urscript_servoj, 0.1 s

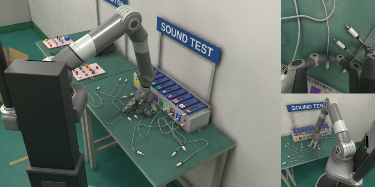R joints 54 58 10 105 -26 23 -110, 420 -350 810, 1 3 -100, 25 97 4, 0, tips 0 -14 158, 30 116 165, 0 8 160, -30 115 165. Torso joints 889. Base. Camera -973 -442 1912, 82 7 -57, 9 -100 1
servoj([0.9385, 1.0156, 0.1744, 1.8267, -0.4517, 0.3937, -1.9229])
rq_move(255)
set_thumb([0.000, -0.014, 0.158])
set_index([0.030, 0.116, 0.165])
set_middle([0.000, 0.008, 0.160])
set_ring([-0.030, 0.115, 0.165])
set_torso([0.889])
set_base([0.000, 0.000, 0.0000])

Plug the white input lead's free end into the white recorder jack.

servoj([0.9389, 0.9870, 0.1772, 1.8414, -0.4537, 0.4097, -1.9241])
rq_move(254)
set_thumb([0.000, -0.010, 0.156])
set_index([0.030, 0.109, 0.169])
set_middle([0.000, 0.004, 0.158])
set_ring([-0.030, 0.110, 0.169])
set_base([0.000, 0.000, 0.0003])
